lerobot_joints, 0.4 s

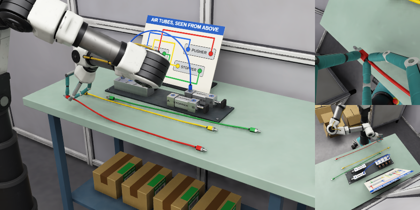R joints 41 53 -79 130 56 -49 169, 393 6 54, 7 62 -78, -8 -78 -62, 12, tips 0 -20 199, 8 3 199, -7 3 199. Torso joints 493. Base. Camera -763 -1052 759, 78 44 -44, 48 -88 -3
{"j1.pos": 41.2, "j2.pos": 52.7, "j3.pos": -78.9, "j4.pos": 130.1, "j5.pos": 55.9, "j6.pos": -48.7, "j7.pos": 169.1, "grip.pos": 7, "thumb_x.pos": 0.0, "thumb_y.pos": -20.4, "thumb_z.pos": 198.9, "index_x.pos": 8.5, "index_y.pos": 3.2, "index_z.pos": 199.2, "middle_x.pos": -7.2, "middle_y.pos": 2.7, "middle_z.pos": 199.3, "t1.pos": 493.1, "forward.pos": 0.0, "left.pos": 0.0, "turn_left.pos": 0.0}

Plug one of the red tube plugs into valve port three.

{"j1.pos": 49.5, "j2.pos": 50.8, "j3.pos": -79.7, "j4.pos": 133.1, "j5.pos": 56.7, "j6.pos": -62.2, "j7.pos": 166.7, "grip.pos": 0, "thumb_x.pos": 0.0, "thumb_y.pos": -20.3, "thumb_z.pos": 198.9, "index_x.pos": -3.7, "index_y.pos": 1.9, "index_z.pos": 195.5, "middle_x.pos": 5.5, "middle_y.pos": 1.5, "middle_z.pos": 195.4, "t1.pos": 493.2, "forward.pos": 0.0, "left.pos": 0.2, "turn_left.pos": 0.0}
